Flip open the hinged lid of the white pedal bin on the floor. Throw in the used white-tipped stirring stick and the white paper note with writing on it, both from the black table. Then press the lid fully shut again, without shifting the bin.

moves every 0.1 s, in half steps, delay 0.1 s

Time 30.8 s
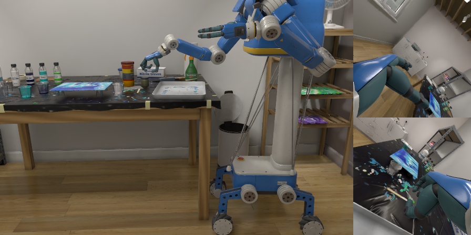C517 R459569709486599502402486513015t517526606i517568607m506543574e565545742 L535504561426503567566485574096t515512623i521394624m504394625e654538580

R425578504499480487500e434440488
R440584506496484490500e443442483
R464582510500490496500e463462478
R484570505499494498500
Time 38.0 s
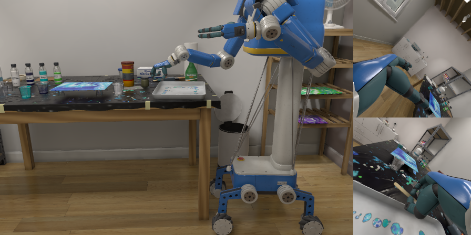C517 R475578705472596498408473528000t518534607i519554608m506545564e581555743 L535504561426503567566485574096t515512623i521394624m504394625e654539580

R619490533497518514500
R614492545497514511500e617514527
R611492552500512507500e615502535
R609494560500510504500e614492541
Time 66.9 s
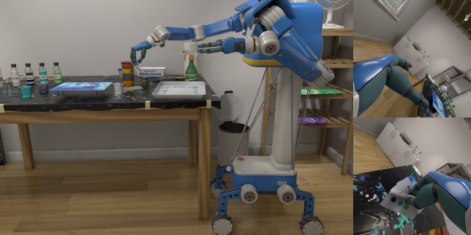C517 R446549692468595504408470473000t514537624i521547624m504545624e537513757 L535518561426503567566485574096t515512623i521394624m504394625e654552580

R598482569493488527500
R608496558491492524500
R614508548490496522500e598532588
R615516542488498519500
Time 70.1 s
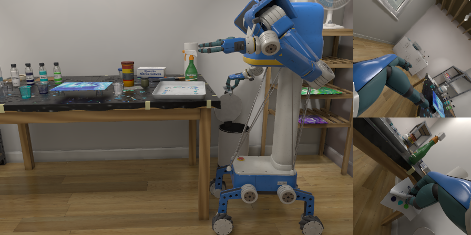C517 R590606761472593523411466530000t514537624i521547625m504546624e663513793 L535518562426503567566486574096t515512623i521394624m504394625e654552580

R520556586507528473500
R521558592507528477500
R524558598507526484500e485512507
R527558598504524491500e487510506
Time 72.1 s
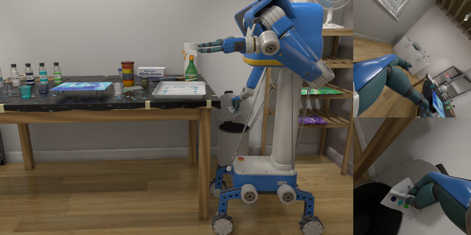C517 R617661838504596526445480581000t514537624i521548625m504546624e652543784 L535518562426503567566486574096t515512623i521394624m504394625e654552580

hold
hold
R500502500 L500504500
R500514500e498516501 L500514500e500516500
R500530500e499532503 L499530498e499532498
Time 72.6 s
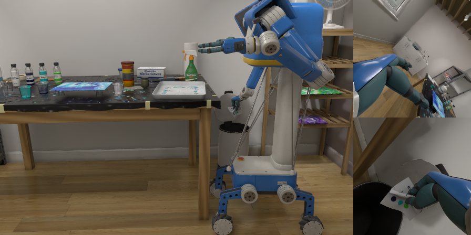C517 R617661838504596526445480581000t514537624i521548625m504546624e651543784 L535518562426503567566486574096t515512623i521394624m504394625e654553580

R500546500e498546501 L499546498e500546500
R500554500e494556494 L499556498e501550506
R499554498e494556494 L500554500e500550507
R500546500e497548499 L500548500e499546503
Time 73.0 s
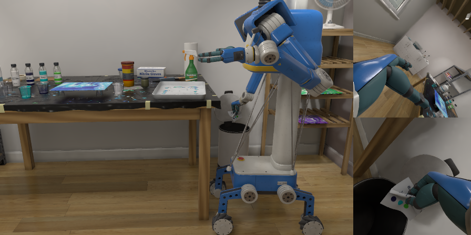C517 R617671838504597526445480581000t514537624i521548625m504546624e651552784 L535528562426503567566486574096t515512623i521394624m504394625e654560581

R500542500e500544500 L500542500e500544500
R500540500e503542501 L501540497e501542497
R500540500e501544502 L501542497e499544498
R501540502e501542502 L499542498e499544498
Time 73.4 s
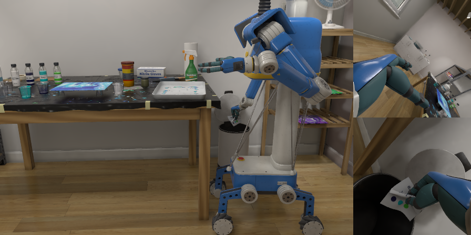C517 R617680837504597526445480581000t514537624i521548625m504546624e650561783 L535537562426503567566486574096t515512623i521394624m504394625e654570581

R500536500e504538502 L500538500e501542497
R500526500e509528506 L500526500e499536491
R500510500
hold
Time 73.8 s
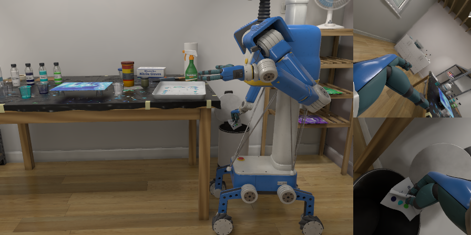C517 R617687838504596526445480581000t514537624i521548625m504546624e651569784 L535544562426503567566486574096t515512623i521394624m504394625e654578581

hold
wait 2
Rt506539479
Rt505533484i497480489m501493495
Rt502509496i499503499m500510500
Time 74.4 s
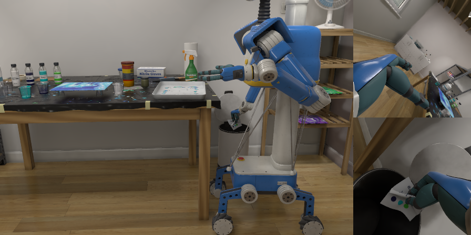C517 R617687838504596526445480581000t514538624i521548625m504546624e651569784 L535544562426503567566486574096t515512623i521394624m504394625e653579580

Rt501483501i500525501m500526502
Rt501475501i500527501m500530502
Rt501473501i500525500m500522500
Rt500487500i500514499m500512499
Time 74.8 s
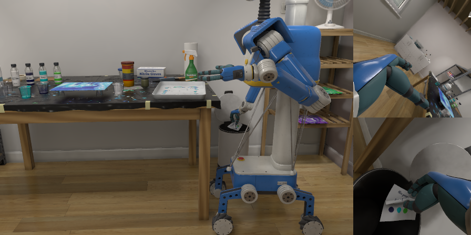C517 R617687838504596526445480581035t515522625i521571626m504572626e651569784 L535544562426503567566486574096t515512623i521394624m504394625e653579580

Ri500506500
hold
hold
hold
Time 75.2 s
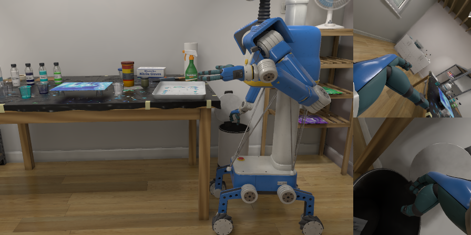C517 R617687838504596526445480581051t515514624i521580626m504579625e651569784 L535544562426503567566486574096t515512623i521394624m504394625e653579580

hold
hold
hold
R499498498
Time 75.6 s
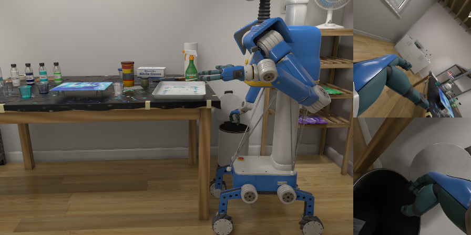C517 R617687838504596526445480581051t515514625i521580626m504580625e651569784 L535544562426503567566486574096t515512623i521394624m504394625e653579580

hold
R499498498
hold
hold
R498460497509506495500t500494500i500506500m500506500
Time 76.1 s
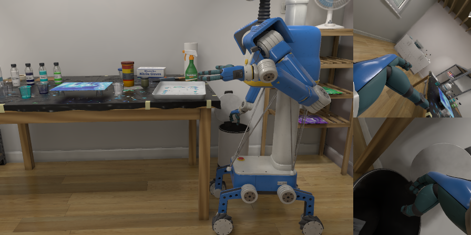C517 R617687837504596526445480581051t515514625i521580626m504580625e651569784 L535544562426503567566486574096t515512623i521394624m504394625e653579580

R497422495519512489500t500485500i500515500m500515500
R499394494522516486500m500514500e528426534
R497390495522520486500e518428533
R496386498519524489500e512432530
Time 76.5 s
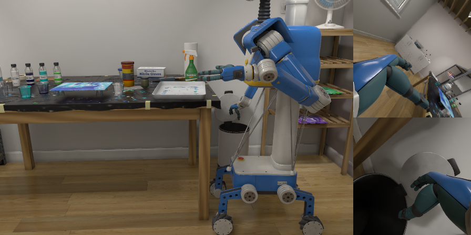C517 R617672837513592536451474583078t515501625i521593626m504593625e656560788 L535544562426503567566486574096t515512623i521394624m504394625e653579580

R497382502516528492500e509432527
R496380509512532497500e505428527
R493380516508536502500e501428525
R490388525504538510500e497430523
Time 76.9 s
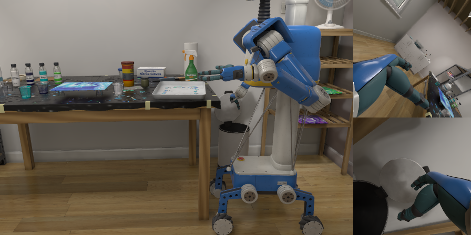C517 R616649838524588541467468589081t515499624i521595626m504595625e658546794 L535544562426503567566486574096t515512623i521394624m504394625e654579580

R490400534499538514500e495432519
R489412547495538519500e493438516
R486422558494536520500e491446512
R479434576493532519500e490458511
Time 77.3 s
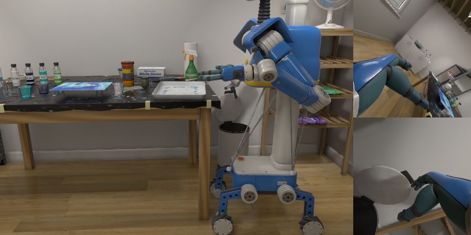C517 R615632844526590534491467594081t515499624i521595626m504595625e658532798 L535544562426503567566486574096t515512623i521394624m504394625e653579580

R475448593494528518500e478480514
R473484598497520514500e467514515
R474516591498514508500
R483546564
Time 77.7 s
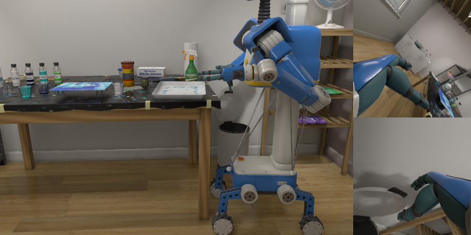C517 R609623863520595525515472595081t515499624i521595626m504595625e654527801 L535544562426503567566486574096t515512623i521394624m504394625e654579580

R490558534499502503500
R499558505501500502500
R505548485503500501500
R511530460505498501500e513520490
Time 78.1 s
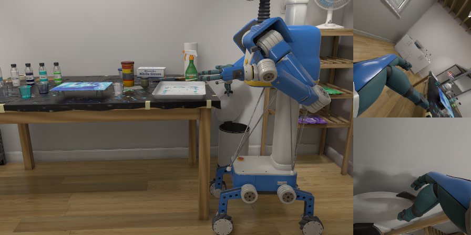C517 R608634869519595524518473595081t515499624i521595626m504595625e649539801 L535544562426503567566486574096t515512623i521394624m504394625e654579580

R516516441508496502500
R520510425510494501500
R524516417512494500500
R528528408512492500500e535520474
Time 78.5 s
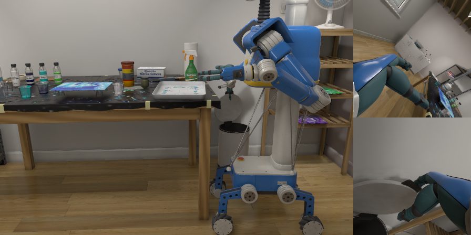C517 R611638857518594530515467593081t515499624i521595626m504595625e653542798 L535544562426503567566486574096t515512623i521394624m504394625e653579580

R529538405513488499500t500498500i500502500m500502500
R530550407512484497500
R528560412513482494500t500494500i500506500m500506501
R525570419513478494500i500506500e513562459
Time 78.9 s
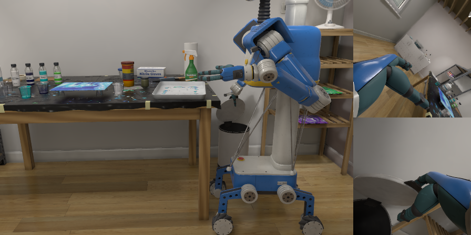C517 R616647839516590540506459591086t515497624i521597626m504597625e660548792 L535544562426503567566486574096t515512623i521394624m504394625e654579580

R521576426514476492500t500495499i500505499m500506500e502564461
R515580437513474490500t500495498i500504498m500506499e491566463
R510578447513474490500t500496499
R504574457510474489500m500502500
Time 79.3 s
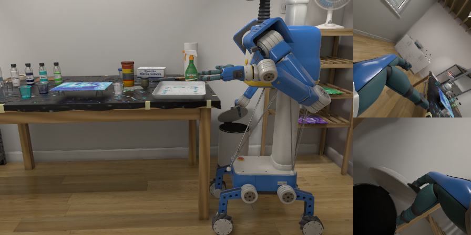C517 R620662826513585551489450586096t515490623i521601626m504605625e661561784 L535544562426503567566486574096t515512623i521394624m504394625e654579580

R501568467510474489500
R499562472508476490500
R498562473508480490500
R497554476506484491500
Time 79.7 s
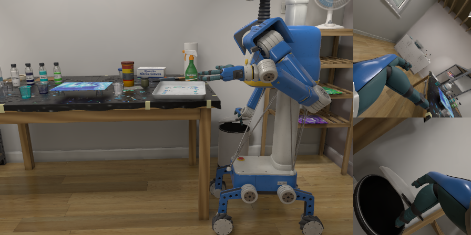C517 R620676819510580559470446579096t515487623i521601626m504606625e657574776 L535544562426503567566486574096t515512623i521394624m504394625e654579580

R495548480505484492500
R495538484503486493500
R496536486503488493500t501501500
R495532489503488493500
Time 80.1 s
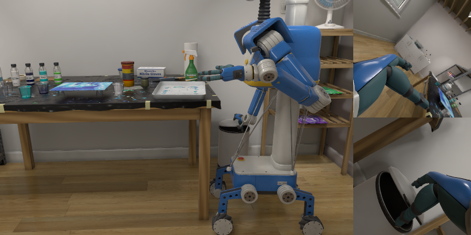C517 R619685815507578563459445573096t515487623i521601626m504606625e651582770 L535544562426503567566486574096t515512623i521394624m504394625e654579580

R496528490504490495500
R497516495502494496500
hold
hold
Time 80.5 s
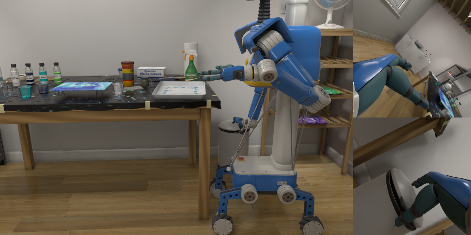C517 R619690814506576565453445569096t516487623i521601626m504606625e646587766 L535544562426503567566486574096t515512623i521394624m504394625e654579580

Rt499501501
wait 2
Rt499503501
R501502502
R500506500t499504501
R500510500t499505501
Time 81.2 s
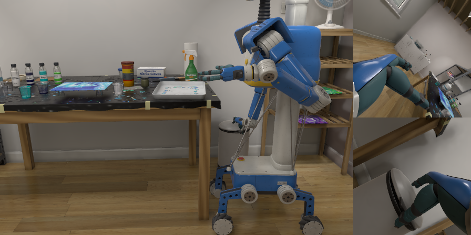C517 R619691814506576564453445569096t516486622i521601626m504606625e646587766 L535544562426503567566486574096t515512623i521394624m504394625e654579580

R500510500
R500512500
R502512499t499504501
R500510500t499504500
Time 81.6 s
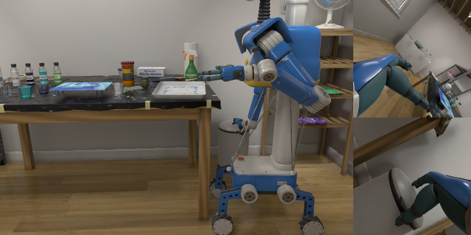C517 R619692813506576565454445569096t515488623i521601626m504606625e644589764 L535544562426503567566486574096t515512623i521394624m504394625e654579580

R499510498
R499514498i500504499
R501516497t500500501i501504499
R498498501500500500500t501496500i502503499
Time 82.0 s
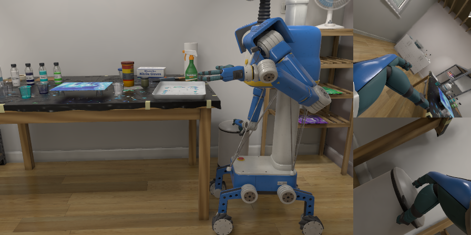C517 R619695813506576565454444569096t515493623i520605624m504606625e642591762 L535544561426503567566486574096t515512623i521394624m504394625e654579580

R499494503497500499500i502500500
Rt500497500
Rt500498500i500499501
R500498500i500498501
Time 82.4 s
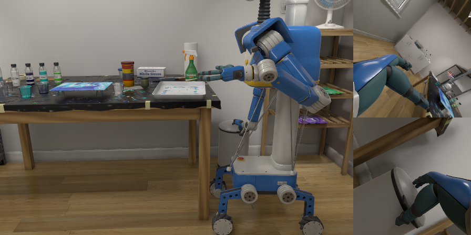C517 R619695813506576565454445569096t515489623i522608623m504606625e642591762 L535544562426503567566486574096t515512623i521394624m504394625e654579580

hold
R500498500i500498501
R504496491
R506490480i500498501
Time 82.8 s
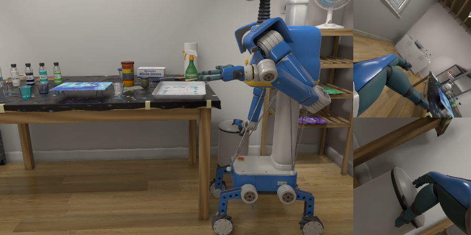C517 R619694813506576565454445569096t515487623i521607624m504606625e642591763 L535544562426503567566486574096t515512623i521394624m504394625e654579580

R510478466
R512466458
R513448457i500501500
R509430462
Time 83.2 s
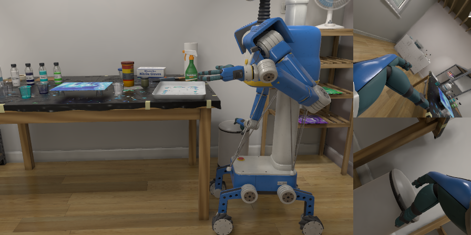C517 R621690806506576564454445569096t515487623i521604625m504606625e648588764 L535544562426503567566486574096t515512623i521394624m504394625e653579580

R509414469
R508406474
R506410482e543438537
R503420486
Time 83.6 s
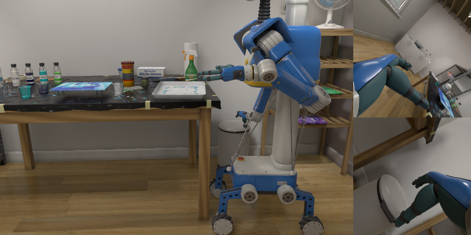C517 R623675800506576564454445570096t515487623i521605624m504606625e661576769 L535544562426503567566486574096t515512623i521394624m504394625e653579580

R502440492
R501458495
R501476497
hold
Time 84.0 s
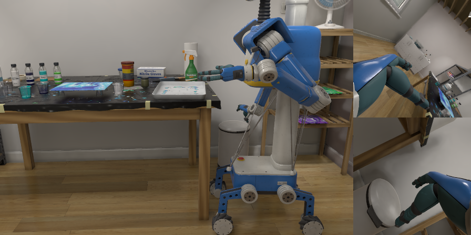C517 R623661798506576564454445569096t515487623i521605624m504606625e666567774 L535544562426503567566486574096t515512623i521394624m504394625e653579580

hold
hold
hold
hold
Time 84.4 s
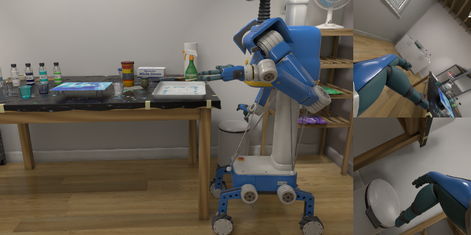C517 R623661798506576565454445569096t515487623i521605624m504606625e666567774 L535544562426503567566486574096t515512623i521394624m504394625e653579580

hold
hold
hold
hold
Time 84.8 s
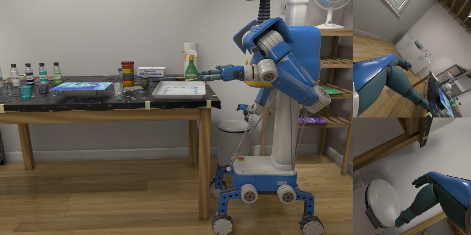C517 R623661798506576565454445569096t515487623i521605624m504606625e666567774 L535544562426503567566486574096t515512623i521394624m504394625e654579580

done
